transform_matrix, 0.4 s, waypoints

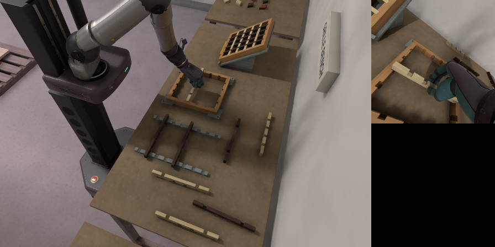R 415 264 843, 4 6 -100, 100 -4 3, 7, tips 15 34 124, 24 55 125, 6 56 125, -10 40 62, -20 38 55. Base. Camera 680 -572 1697, -21 56 -80, 93 36 0
matrix: 0.038 0.999 0.037 0.415 0.997 -0.040 0.063 0.264 0.064 0.034 -0.997 0.843; gripper: 0.007; thumb: 0.015 0.034 0.124; index: 0.024 0.055 0.125; middle: 0.006 0.056 0.125; ring: -0.010 0.040 0.062; little: -0.020 0.038 0.055
base: 0.000 0.000 0.000

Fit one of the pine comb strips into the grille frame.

matrix: 0.044 0.998 0.041 0.415 0.999 -0.044 -0.011 0.263 -0.009 0.042 -0.999 0.835; gripper: 0.000; thumb: 0.017 0.051 0.119; index: 0.022 0.047 0.122; middle: 0.006 0.049 0.121; ring: -0.010 0.040 0.063
base: 0.000 0.000 -0.001
